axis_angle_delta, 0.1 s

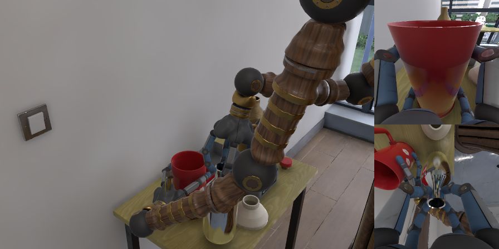R 352 277 298, -6 30 -95, -83 51 22, 41, tips 0 -30 178, 30 0 179, 0 31 178, -31 -1 178. L 535 300 111, 51 -84 -18, -54 -48 69, 165, tips 0 93 180, 90 -5 180, 6 -91 180, -88 6 180. Base. Camera -392 788 981, 77 -40 -50, -47 -88 -1

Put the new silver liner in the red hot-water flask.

right position: 0.2 0.0 3.8; rotation: -0.95 -0.06 -0.29 1.7; gripper: 2.6; thumb: 0.0 3.1 -1.9; index: -4.3 0.0 -3.0; middle: -0.1 -4.2 -2.8; ring: 4.4 0.0 -3.0
left position: 0.0 0.1 -0.1; rotation: -0.93 -0.31 0.18 0.5; gripper: 15.0; thumb: 0.4 -3.3 0.1; index: -5.2 3.2 -0.8; middle: -3.3 5.3 -0.7; ring: 4.9 -3.3 -0.8
base: 0.0 0.0 0.0
